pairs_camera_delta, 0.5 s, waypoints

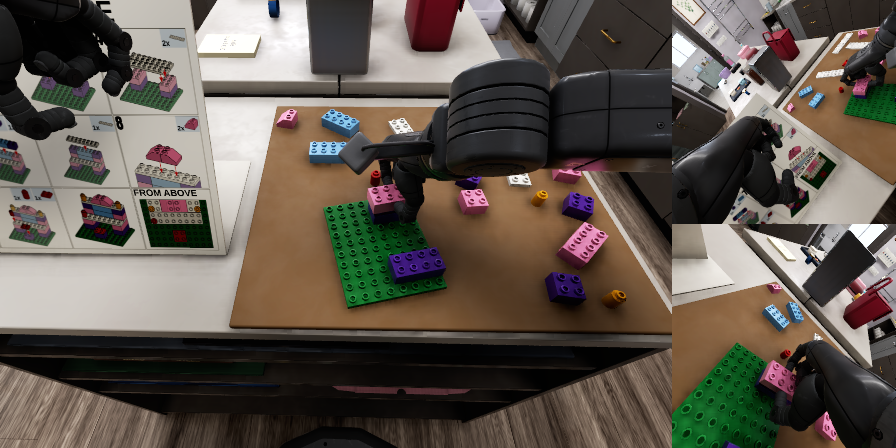R 82 -33 460, 0 62 79, -22 -77 60, 16, tips 17 25 106, 18 67 108, 6 45 63, -10 43 56, -22 41 51. L -209 -97 283, 1 60 80, -37 75 -56, 21, tips 16 -22 107, 17 -72 108, 7 -44 74, -10 -41 66, -21 -39 59. Base. Head 2 42. Camera 387, -1 -60 -80

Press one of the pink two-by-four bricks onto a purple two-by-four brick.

R: position x=+0 y=+0 z=+0 rotation rx=-0.1 ry=+0.1 rz=-0.1 grip=+5 thumb thumb_x=+0 thumb_y=-2 thumb_z=+0 index index_x=-1 index_y=+4 index_z=+0 middle middle_x=+0 middle_y=-1 middle_z=+2 ring ring_x=+0 ring_y=-1 ring_z=+1 little little_x=+1 little_y=-1 little_z=+1 | L: position x=+0 y=+0 z=+0 grip=+1 thumb thumb_x=+1 thumb_y=+0 thumb_z=+0 index index_x=+0 index_y=+0 index_z=+0 middle middle_x=+0 middle_y=+0 middle_z=+0 ring ring_x=+0 ring_y=+0 ring_z=+0 little little_x=+0 little_y=+0 little_z=+0 | base forward=+0 left=+0 turn_left=+0.0 | head pan=+0.1 tilt=+0.0
